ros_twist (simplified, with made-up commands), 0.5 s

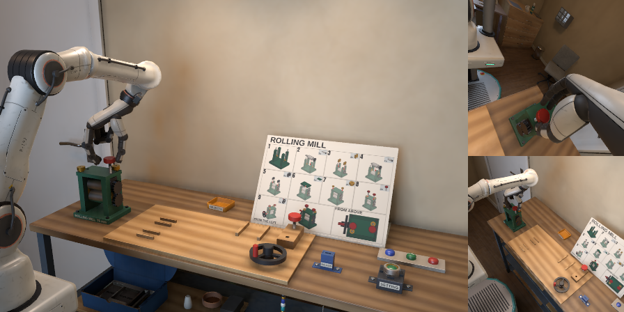R 564 113 211, 0 0 -100, -52 85 0, 45, tips 21 32 177, 34 99 178, 8 99 178, -14 57 94, -30 55 84. Base. Camera -478 -842 609, 87 42 -28, 43 -90 0

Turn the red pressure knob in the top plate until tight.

twist: {linear: {x: 0.005, y: -0.002, z: -0.001}, angular: {x: 0.00, y: 0.00, z: 0.00}}
gripper: {position: 0.042}
thumb: {thumb_x: 0.000, thumb_y: 0.003, thumb_z: -0.001}
index: {index_x: 0.000, index_y: 0.000, index_z: 0.000}
middle: {middle_x: 0.000, middle_y: 0.000, middle_z: 0.000}
ring: {ring_x: 0.000, ring_y: 0.000, ring_z: 0.000}
little: {little_x: 0.000, little_y: 0.000, little_z: 0.000}
cmd_vel: {linear: {x: 0.000, y: 0.000}, angular: {z: 0.000}}
